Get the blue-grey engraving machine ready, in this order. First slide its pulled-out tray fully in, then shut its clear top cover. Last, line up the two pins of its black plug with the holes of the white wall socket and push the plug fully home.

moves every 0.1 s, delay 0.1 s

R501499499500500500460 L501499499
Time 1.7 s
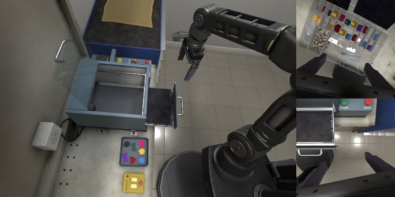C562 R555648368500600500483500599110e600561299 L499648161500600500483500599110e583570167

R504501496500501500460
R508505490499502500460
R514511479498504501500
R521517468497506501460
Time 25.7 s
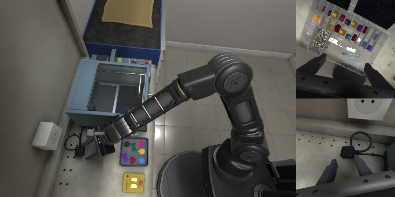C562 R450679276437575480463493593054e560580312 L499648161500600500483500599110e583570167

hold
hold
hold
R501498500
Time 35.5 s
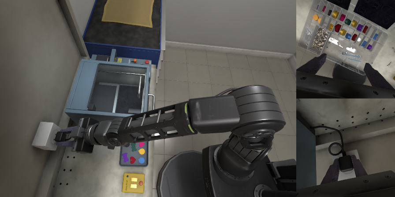C562 R431654285416554504494499400035e560572281 L500648161500600500483500599110e583570167

R484499501
R483499501
R482499501 L498501501
R481499500 L497501500
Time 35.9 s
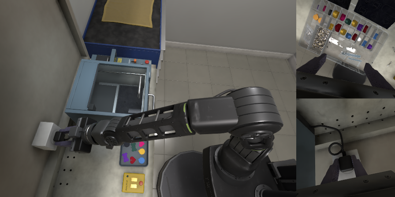C562 R431654285417555504494499400035e558573281 L500648161500600500483500599110e583570167

hold
hold
R485499500 L498501501
R486499500
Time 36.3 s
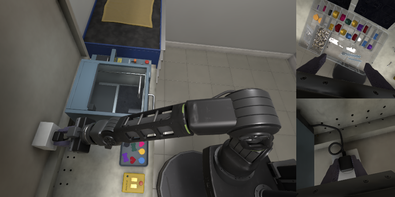C562 R430654285417556505494499400035e558573280 L500648161500600500483500599110e583570167

R492499500500500502500
R498499500500500501500
R502499499
R504499499 L501499500
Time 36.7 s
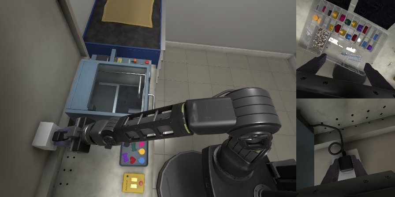C562 R430654285417556505494499400035e559572280 L499648161500600500483500599110e583570167

R504499499
R505499499
hold
hold
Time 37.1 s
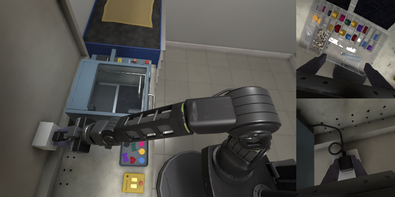C562 R430654285417556505494499400035e559572281 L499648161500600500483500599110e583569167

R504499500500500500527
R502499500 L502499500
R501499499 L501499500
hold
hold
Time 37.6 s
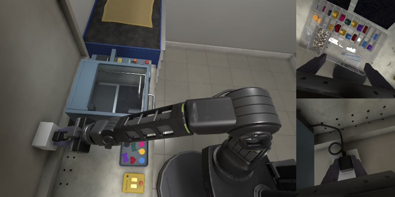C562 R430654285417556505494499400035e559572281 L499648161500600500483500599110e583569167

R503499501
R508498500
R514497500
R519495499 L502499500
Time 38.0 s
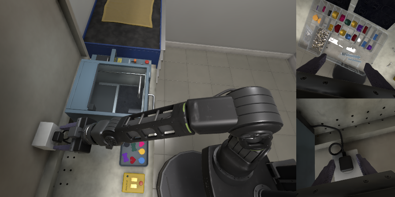C562 R431654285417556504494499400062e560571281 L499648161500600500483500599110e583569167

R523493499
R527493499e521490509
R530492499e524489510
R535490499e530488507
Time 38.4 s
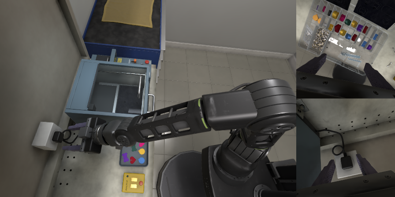C562 R441651284417555504494499400062e568567284 L499648161500600500483500599110e583570167

R538489498e534488507
R532492498e527492506
R520495499500500500500e517495504
R509497500
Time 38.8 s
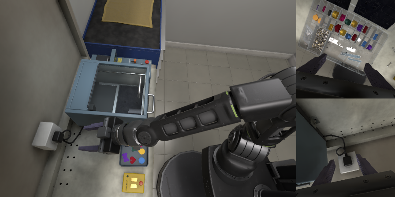C562 R456648283417555504494499400062e582562288 L499648161500600500483500599110e583570167

R503499500
hold
R501499500
hold
